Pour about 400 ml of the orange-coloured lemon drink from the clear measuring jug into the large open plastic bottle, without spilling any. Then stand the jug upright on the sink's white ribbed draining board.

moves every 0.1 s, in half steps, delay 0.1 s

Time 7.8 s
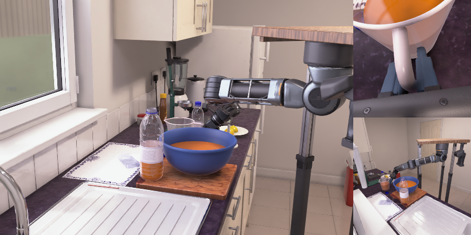C514 R522645719427567512517500599016e541570633

hold
hold
R501492499
R501478499e500482500
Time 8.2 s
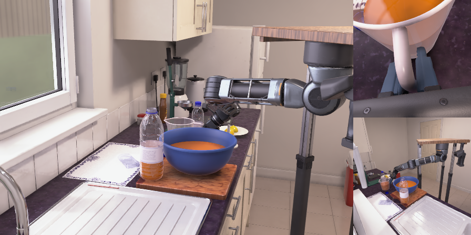C514 R522645719427567512517500599016e541570633

R501460499e500464500
R501442501e501454501
R506440500502500507500e501452501
R503446500502500510500e503454503
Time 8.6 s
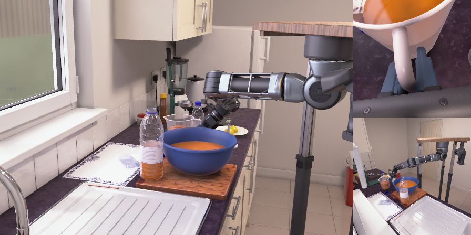C514 R522639719428569512516500599016e540564632

R503462500e504466504
R503478500
hold
hold
